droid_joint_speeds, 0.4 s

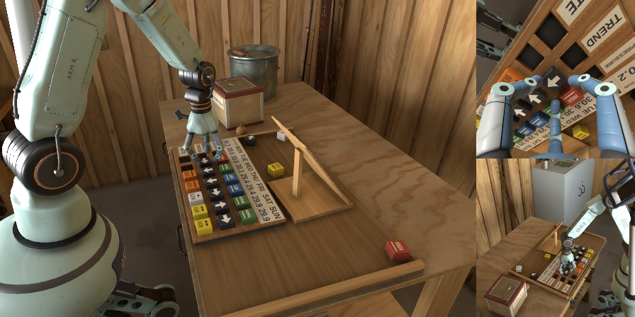R joints -31 14 123 -9 35 24, 317 205 72, 0 1 -100, 97 24 0, 48, tips 0 -32 147, 28 16 147, -28 16 147. Torso joints 211. Base. Camera 200 -645 586, 21 82 -53, 96 -27 -4

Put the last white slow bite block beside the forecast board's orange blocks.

[0.06, 0.26, -0.66, 0.06, 0.34, 0.16, 0.64, 0.000, -0.006, 0.000, 0.003, 0.002, 0.000, -0.003, 0.003, 0.000, 0.000, 0.000, 0.000, 0.000]
